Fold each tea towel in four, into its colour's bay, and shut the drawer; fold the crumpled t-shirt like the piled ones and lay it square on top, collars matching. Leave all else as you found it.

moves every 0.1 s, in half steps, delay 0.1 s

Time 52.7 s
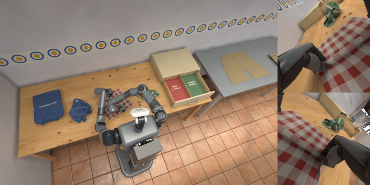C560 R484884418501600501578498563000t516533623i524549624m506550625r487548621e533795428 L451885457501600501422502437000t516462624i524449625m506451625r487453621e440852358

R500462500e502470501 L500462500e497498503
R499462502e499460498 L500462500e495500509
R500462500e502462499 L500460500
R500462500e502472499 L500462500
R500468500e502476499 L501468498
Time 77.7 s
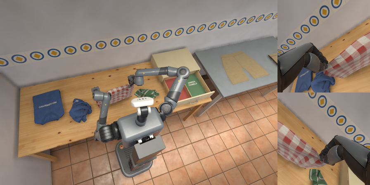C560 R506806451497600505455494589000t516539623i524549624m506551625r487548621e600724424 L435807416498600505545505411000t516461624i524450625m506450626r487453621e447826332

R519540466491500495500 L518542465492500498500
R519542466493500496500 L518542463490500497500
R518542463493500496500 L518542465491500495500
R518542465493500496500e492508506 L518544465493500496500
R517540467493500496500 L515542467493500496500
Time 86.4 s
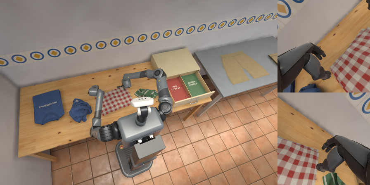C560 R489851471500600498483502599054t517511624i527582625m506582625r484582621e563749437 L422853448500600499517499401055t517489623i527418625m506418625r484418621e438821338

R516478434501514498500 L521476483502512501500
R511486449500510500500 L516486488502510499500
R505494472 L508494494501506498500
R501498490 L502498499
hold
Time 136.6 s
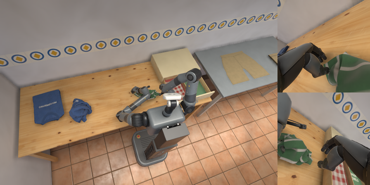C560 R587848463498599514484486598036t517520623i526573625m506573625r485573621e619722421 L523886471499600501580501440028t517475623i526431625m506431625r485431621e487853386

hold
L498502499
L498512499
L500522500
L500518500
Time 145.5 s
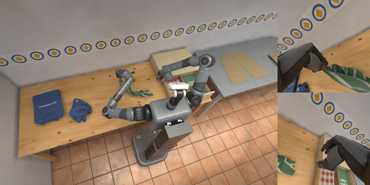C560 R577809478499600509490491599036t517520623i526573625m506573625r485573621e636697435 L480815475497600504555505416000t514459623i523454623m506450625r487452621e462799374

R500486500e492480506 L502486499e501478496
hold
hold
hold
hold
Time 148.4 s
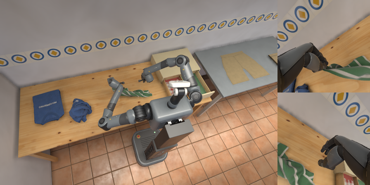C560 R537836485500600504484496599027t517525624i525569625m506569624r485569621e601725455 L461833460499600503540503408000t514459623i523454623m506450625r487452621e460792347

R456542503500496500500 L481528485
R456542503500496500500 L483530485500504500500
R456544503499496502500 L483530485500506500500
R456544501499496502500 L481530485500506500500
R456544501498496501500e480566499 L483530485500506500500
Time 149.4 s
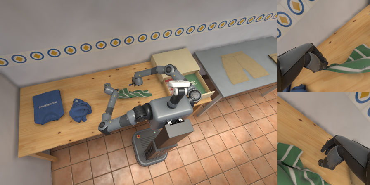C560 R515858486500600501478499598027t517525624i525569625m506569624r485569621e587753453 L451848453499600503531503405000t514459623i523454623m506450625r487452621e461791339

hold
R502498501500498500500
hold
R502500501
hold
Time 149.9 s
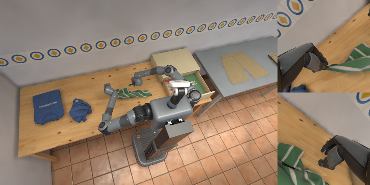C560 R514859486500600501478499597027t517525624i525569625m506569624r485569621e586753452 L451849453498600503531503405000t514459623i523454623m506450625r487452621e461791338

hold
hold
R511492497t500499500i500501500 L500486506502500501500
R522484494500498500500t500494500i501506500m500506500r499506500 L500472515
R534474490501496502500t500489500i501511500m500511500r499511500e530466518 L501456521504498501500
R539470487501494502500e545470524 L500446525506498502500
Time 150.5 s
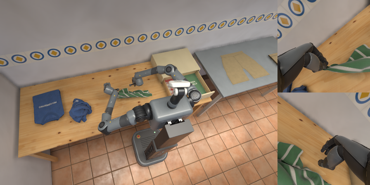C560 R516857486500600502477498597030t517524624i526570625m506570624r485570621e588751453 L451846454498600504531504405000t514459623i523454623m506450625r487452621e460791339

R542468489502492501500 L501442527506498502500
R540468488502492501500t500497500 L503442528504498501500
R537472487500494500500 L503442528504496501500
R532474488500494500500 L503442528504498501500
R530476489500494500500 L505444526506498502500e489484524
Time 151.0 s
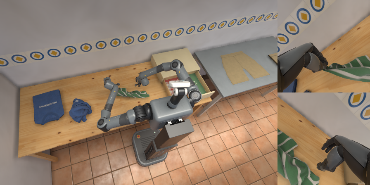C560 R527849482498600503471496596050t517514624i527580625m506580624r484580621e598740458 L452831462497600508533509406000t514459623i523454623m506450625r487452621e458789344

R525478490502494501500 L507444527506498502500
R520480493502494501500 L508444525504498501500
R517484492500494500500 L508442525504498501500
R510486492502494499500 L508444525506498502500
R505488495504494501500 L510444523505498503500
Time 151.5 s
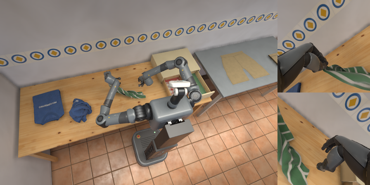C560 R533844480497600504465495594050t517514624i527580625m506580624r484580621e604733459 L453816469496599512535513407000t514459623i523454623m506450625r487452621e456785351

R502490494504496501500 L510444523505498503500
R502490494504496501500 L512444524506498502500
R502490494504496501500 L514444524506498502500
R502490494503496503500 L517444523507500504500
R501492496503496503500 L519444524507500504500
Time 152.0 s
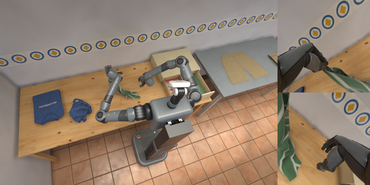C560 R534841478496600508461491592050t517514624i527580625m506580624r484580621e605730458 L456801476494598517537518409000t514459623i523454623m506450625r487452621e454783359

R501492496504496501500 L519446524506498502500
R502494494504494501500 L520446524506498502500
R501494496503494503500 L520446524506500502500
R501494496503496503500 L523444523507500504500
R499494496504496501500 L525446523507498504500
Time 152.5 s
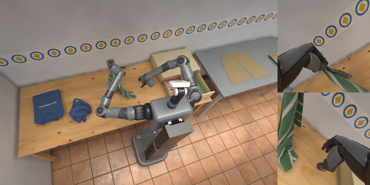C560 R534839477494599511457487590050t517514624i527580625m506580624r484580621e606729458 L461786482491597523537525410000t514459623i523454623m506450625r487452621e454780368

R499496498506496502500 L525444523506498502500
R499498498506496502500 L523446521506498502500
R497500497504496501500 L522456518506500502500
L517468513504500501500
L509482506
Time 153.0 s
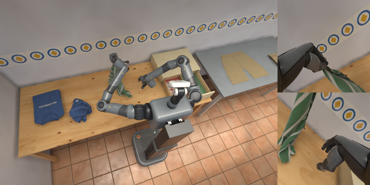C560 R533838477492599515454483587050t517514624i527580625m506580624r484580621e606728458 L467772489489595528537530412000t514459623i523454623m506450625r487452621e455777378

hold
hold
hold
hold
hold
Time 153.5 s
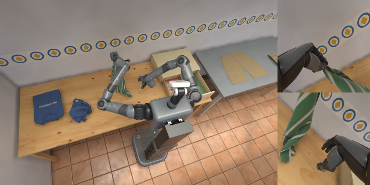C560 R533838477492599515454483587050t517514624i527580625m506580624r484580621e606728458 L468770489489595529537531412000t514459623i523454623m506450625r487452621e455776380

hold
hold
hold
hold
hold
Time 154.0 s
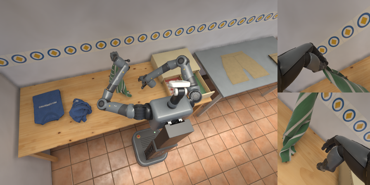C560 R533838477492599515454483587050t517514624i527580625m506580624r484580621e606728458 L468770490489595529537531412000t514459623i523454623m506450625r487452621e455776380

hold
hold
hold
hold
hold
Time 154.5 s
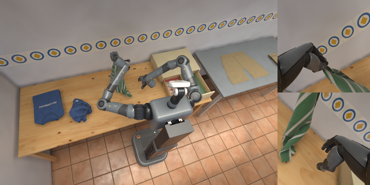C560 R533838477492599515454483587050t517514624i527580625m506580624r484580621e606728458 L468770490489595529537531412000t514459623i523454623m506450625r487452621e455776380

hold
hold
hold
hold
hold
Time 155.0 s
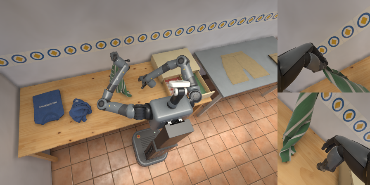C560 R533838477492599515454483587050t517514624i527580625m506580624r484580621e606728458 L468770490489595529537531412000t514459623i523454623m506450625r487452621e455776380

hold
hold
hold
hold
hold
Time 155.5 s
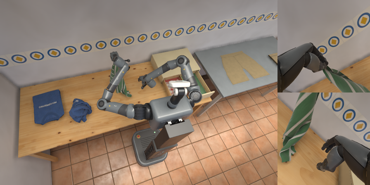C560 R533838477492599515454483587050t517514624i527580625m506580624r484580621e606728458 L468770490489595529537531412000t514459623i523454623m506450625r487452621e455776380

hold
hold
hold
R501498498501498502500 L501494498501506502500
R501496498 L501488498501516502500e493490488
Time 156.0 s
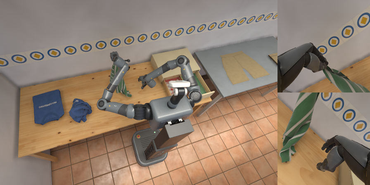C560 R533838477492599515454483587050t517514624i527580625m506580624r484580621e606728458 L468770490489595529537531412000t514459623i523454623m506450625r487452621e455776380

R501494496502498501500 L501482496502524501500e491488481
R501492496504498501500 L500480494502530499500
R502492494503496503500 L500480494502532501500
R503492495503498503500 L499478496504532501500
R503492497503498503500 L499480496504532501500
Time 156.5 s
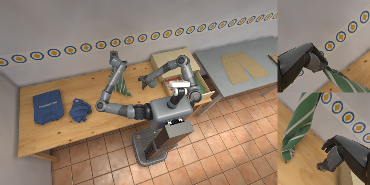C560 R533836476490598517452480586050t517514624i527580625m506580624r484580621e607727458 L468766489495595532517533407000t514459623i523454623m506450625r487452621e453774375

R503494497504498501500 L499480496502532501500
R501494496504496501500 L499478498502532501500
R501494496503496503500 L499478498502532499500
R501494496503498503500 L499480496502532499500
R501494496504498501500 L501482496502532501500
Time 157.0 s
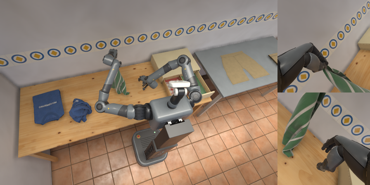C560 R534834475487597520450476584050t517514624i527580625m506580624r484580621e608726458 L468761488505594535489535407000t514459623i523454623m506449625r487452621e453772374

R503494497504498501500 L501482496504532501500
R503494497503496503500 L499482498504532501500
R501492496503496503500 L499482498502532501500
R501492496503498503500 L501482498502532499500
R501494496503498503500 L499484498502532499500
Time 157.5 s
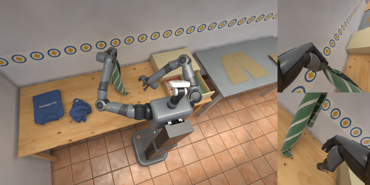C560 R534833474485596523449473581050t517514624i527580625m506580624r484580621e608726457 L469756487515593534462538416000t514458623i523454623m506449626r487452621e453771378

R503494497503498503500 L499484498501532498500
R503494497505498503500 L501484498501532498500
R501494496505498503500 L501484498503532497500
R501494496503498503500 L501484498503532497500
R501494496503498503500 L499484498501532498500
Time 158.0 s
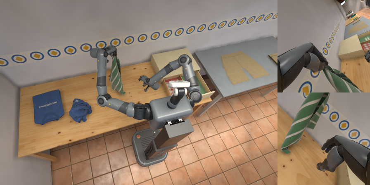C560 R534831473482595527448468579050t517514624i527580625m506580624r484580621e609725458 L469751487527591530439541432000t513458623i523455623m506449626r487452621e456768387

R503494497505498503500 L499484498501532498500
R503494497505498503500 L501484498501532496500
R503494497503496503500 L501486498503532497500
R501494496503496503500 L501486498502532499500
R501494496505498503500 L501486498501532498500
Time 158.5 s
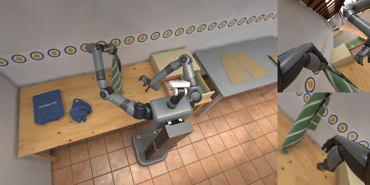C560 R534829472479593530447463577050t517514624i527580625m506580624r484580621e610725458 L469747486538590522423544454000t513458623i523455623m506448626r487452621e460761398

R503494497505498503500 L500486500501532498500
R503496497503498503500 L502486501501532498500
R502496499503498503500 L504488499501532498500e537410533
R503496497504498501500 L506492500501524498500e529410514
R503496497504498501500 L495492497e522430504
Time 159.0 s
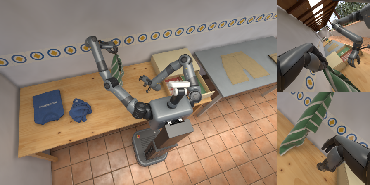C560 R535828472475591533447459574050t517514624i527580625m506580624r484580621e611725458 L470744485545589510414546480000t513458623i523455623m506448626r487452621e469744410

L493496496502502501500e513464499
R499500498e509510505 L493498496e503490495
Re505506503 Le499500496
hold
Re489492493
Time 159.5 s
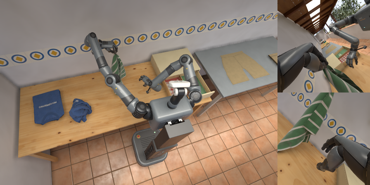C560 R535828471475591534446458573050t517514624i527580625m506580624r484580621e611726458 L469743485546588509413547484000t513458623i523455623m506448626r487452621e471734410

L502500501
L502498499
hold
hold
hold
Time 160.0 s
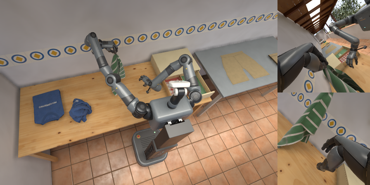C560 R535828471475591534446458573050t517514624i527580625m506580624r484580621e610725458 L469743485546588509413547484000t513458623i523455623m506448626r487452621e472734411

hold
hold
hold
hold
hold
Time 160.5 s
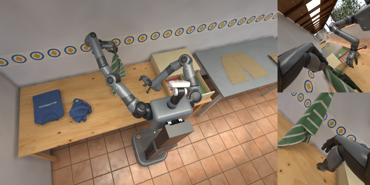C560 R535828471475591534446458573050t517514624i527580625m506580624r484580621e610725458 L469743485546588509413547484000t513458623i523455623m506448626r487452621e472734411

hold
hold
hold
hold
hold
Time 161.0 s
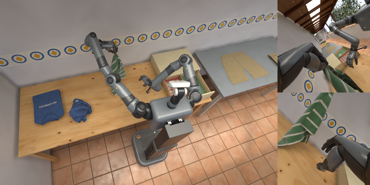C560 R535828471475591534446458573050t517514624i527580625m506580624r484580621e610725458 L469743485546588509413547484000t513458623i523455623m506448626r487452621e472734411

hold
hold
hold
hold
hold
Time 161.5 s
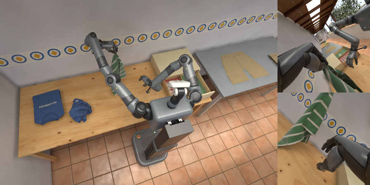C560 R535828471475591534446458573050t517514624i527580625m506580624r484580621e610725458 L469743485546588509413547484000t513458623i523455623m506448626r487452621e472734411

hold
hold
hold
hold
hold
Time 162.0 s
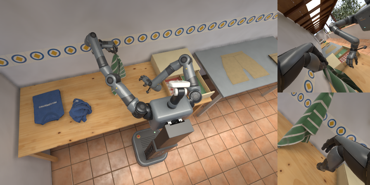C560 R535828471475591534446458573050t517514624i527580625m506580624r484580621e610725458 L469743485546588509413547484000t513458623i523455623m506448626r487452621e472734411

hold
hold
hold
hold
hold
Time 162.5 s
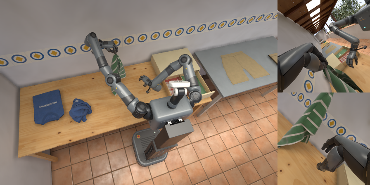C560 R535828471475591534446458573050t517514624i527580625m506580624r484580621e610725458 L469743485546588509413547484000t513458623i523455623m506448626r487452621e472734411

hold
hold
hold
hold
hold
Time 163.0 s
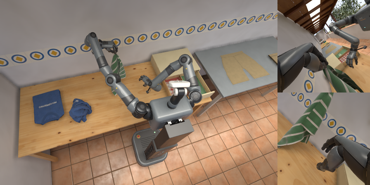C560 R535828471475591534446458573050t517514624i527580625m506580624r484580621e610725458 L469743485546588509413547484000t513458623i523455623m506448626r487452621e472734411

hold
hold
hold
hold
hold
